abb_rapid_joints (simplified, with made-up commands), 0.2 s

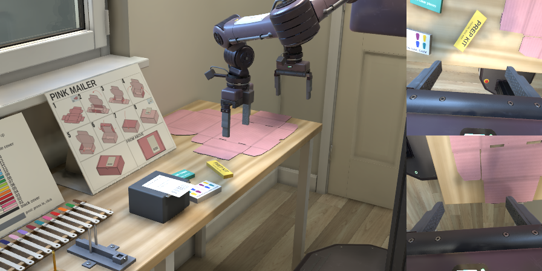R joints 76 35 -111 101 -68 -15 65, 385 -151 112, -5 -5 -100, 100 0 -5, 107. L joints 24 72 -46 111 -76 -23 119, 355 341 145, 1 0 -100, 0 -100 0, 110. Torso joints 805. Base. Camera -362 1713 713, 48 -80 -36, -85 -52 1
T_ROB_R: MoveAbsJ [76.4,35.4,-110.6,101.2,-67.7,-14.9,65.3], v10, fine, tool0;
T_ROB_R: g_MoveTo 106.6;
T_ROB_L: MoveAbsJ [24.1,71.7,-46.0,111.0,-76.2,-23.5,119.0], v10, fine, tool0;
T_ROB_L: g_MoveTo 110.0;
Set_torso [804.7];
Set_base [0.0,0.0,0.0];

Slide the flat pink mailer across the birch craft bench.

T_ROB_R: MoveAbsJ [75.2,34.6,-111.3,99.5,-66.3,-15.6,64.4], v80, fine, tool0;
T_ROB_R: g_MoveTo 66.6;
T_ROB_L: MoveAbsJ [39.7,59.5,-57.9,100.2,-80.0,-26.6,120.9], v400, fine, tool0;
T_ROB_L: g_MoveTo 70.0;
Set_base [0.1,0.0,0.0];
